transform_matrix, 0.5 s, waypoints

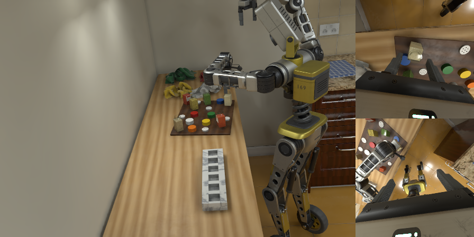R 390 -103 519, 0 0 -100, 0 -100 0, 110. L 473 25 120, 0 0 -100, -46 89 0, 62. Base. Camera -892 1531 974, 70 -56 -45, -67 -74 -13
right matrix: 1.000 -0.002 0.001 0.390 -0.002 -1.000 0.001 -0.103 0.001 -0.001 -1.000 0.519; gripper: 0.110
left matrix: -0.889 -0.458 0.004 0.473 -0.458 0.889 0.001 0.025 -0.004 -0.001 -1.000 0.120; gripper: 0.062
base: 0.000 0.000 0.000

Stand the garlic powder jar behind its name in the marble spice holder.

right matrix: 1.000 -0.002 0.001 0.390 -0.002 -1.000 0.002 -0.103 0.001 -0.002 -1.000 0.519
left matrix: -0.881 -0.473 0.004 0.472 -0.473 0.881 0.001 0.026 -0.004 -0.001 -1.000 0.065
